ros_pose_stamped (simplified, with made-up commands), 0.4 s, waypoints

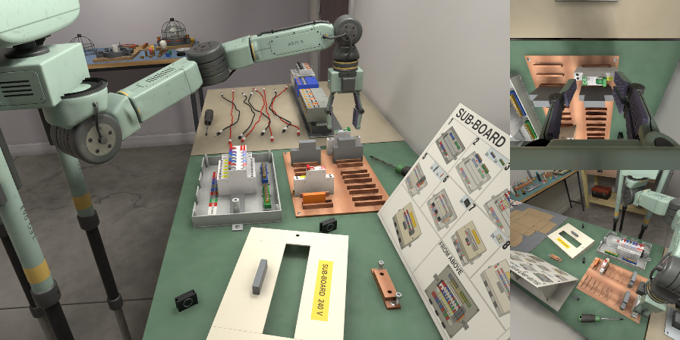R 833 244 104, 0 0 -100, 100 0 0, 62. Base. Camera 587 -812 527, -1 88 -47, 100 -3 -6
pose: {position: {x: 0.8334, y: 0.2435, z: 0.1035}, orientation: {x: -0.707, y: -0.707, z: 0.002, w: 0.001}}
gripper: {position: 0.0621}
base: {forward: 0.0000, left: 0.0000, turn_left: 0.000}

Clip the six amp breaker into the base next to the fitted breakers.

pose: {position: {x: 0.8333, y: 0.2439, z: 0.0738}, orientation: {x: -0.707, y: -0.707, z: 0.002, w: 0.001}}
